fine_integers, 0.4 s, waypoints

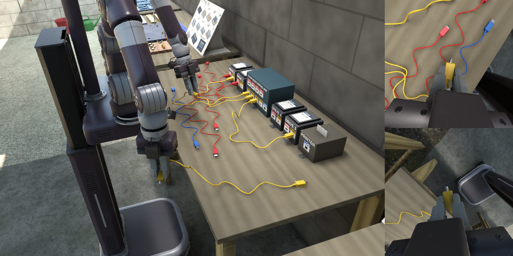R 97 -487 181, -1 0 -100, -88 47 0, 16. L 336 8 144, 13 -35 -93, -93 -36 0, 16. Base. Camera 29 -1123 732, 21 81 -55, 96 -29 -6
9684,-48651,18067,16145,-26887,-20,1593,33588,783,14427,23826,-16349,4576,1591,0,0,0

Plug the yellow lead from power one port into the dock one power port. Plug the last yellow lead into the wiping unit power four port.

15417,-48313,17710,21706,-22422,289,0,39538,4889,15216,26334,-13000,5080,0,13,-2,1
